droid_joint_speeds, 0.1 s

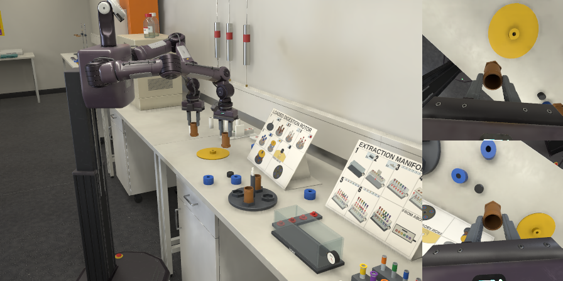R joints 96 -5 -117 49 -72 22 84, 588 6 198, 0 -1 -100, -88 47 0, 37. L joints 109 41 -122 117 -67 4 57, 410 179 197, 0 0 -100, 96 -27 0, 36. Torso joints 927. Base. Camera 703 -1903 810, -9 94 -32, 100 9 -2

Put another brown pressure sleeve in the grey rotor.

[0.03, -0.05, 0.04, 0.08, -0.04, -0.06, 0.11, 1.00, 0.04, 0.19, -0.04, 0.14, 0.01, -0.06, -0.06, 0.76, 0.000, 0.143, -0.216, -0.02]
